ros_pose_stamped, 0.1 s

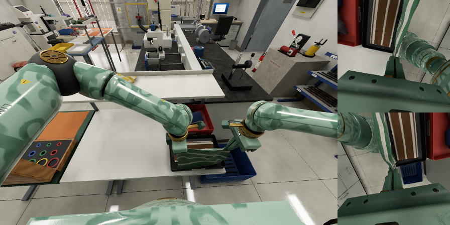R 315 -283 225, -1 11 -99, 100 0 -1, 2. L 316 -60 226, 0 -10 -99, -100 0 0, 2. Base. Head -3 48. Camera 112 -4 686, 67 -3 -74, -5 -100 0
right_pose: {position: {x: 0.3150, y: -0.2829, z: 0.2249}, orientation: {x: -0.706, y: -0.706, z: -0.036, w: 0.041}}
right_gripper: {position: 0.0024}
left_pose: {position: {x: 0.3163, y: -0.0600, z: 0.2262}, orientation: {x: 0.707, y: -0.705, z: 0.036, w: 0.037}}
left_gripper: {position: 0.0024}
base: {forward: 0.0000, left: 0.0000, turn_left: 0.000}
head: {pan: -0.051, tilt: 0.836}

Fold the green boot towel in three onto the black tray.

right_pose: {position: {x: 0.3245, y: -0.2825, z: 0.2245}, orientation: {x: -0.706, y: -0.706, z: -0.037, w: 0.041}}
right_gripper: {position: 0.0000}
left_pose: {position: {x: 0.3257, y: -0.0597, z: 0.2258}, orientation: {x: 0.707, y: -0.705, z: 0.037, w: 0.036}}
left_gripper: {position: 0.0000}
head: {pan: -0.054, tilt: 0.838}
